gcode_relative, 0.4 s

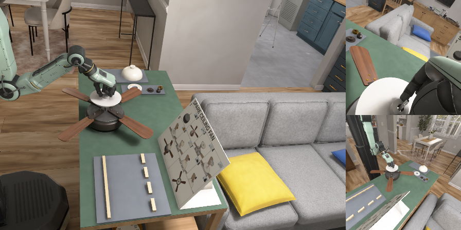R 497 -79 182, 4 14 -99, 97 -26 0, 13, tips 19 36 149, 20 82 150, 8 54 75, -14 52 67. Base. Camera 172 -1248 1014, 43 68 -60, 89 -42 16

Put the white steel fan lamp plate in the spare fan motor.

G91 G1 X0.4 Y-0.1 Z-4.0 A0.0 B0.1 C-0.5 S0.0
